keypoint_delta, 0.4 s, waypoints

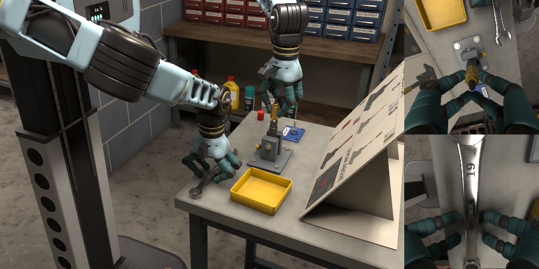R 17 580 768, 0 100 0, 89 0 -46, 29, tips 19 -22 109, 19 23 109, -19 23 109, -19 -23 109. L 190 430 857, 0 100 0, -69 0 73, 13, tips 19 15 130, 19 -14 131, -19 -5 127, -19 6 127. Base. Camera 575, -1 51 86, 100 1 0

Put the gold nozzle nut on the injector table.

R500500500496500502504500498t500499500i500501500m500501499r500500500 L488499506503500478498499520t500480491i500530483m500520488r500481489 B500500500
